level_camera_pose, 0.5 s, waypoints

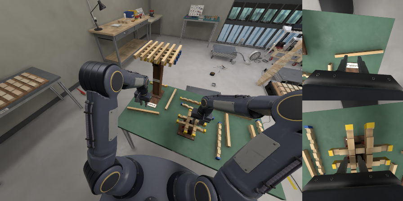R 307 626 334, 0 100 0, -92 0 40, 30. L -55 594 468, 0 100 0, -92 0 40, 30. Base. Camera 771, 0 76 65, 100 0 0
R577657333500600500408500540030 L486648367500600500408500540030 B500500500

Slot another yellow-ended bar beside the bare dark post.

R569643321500600500408500540030
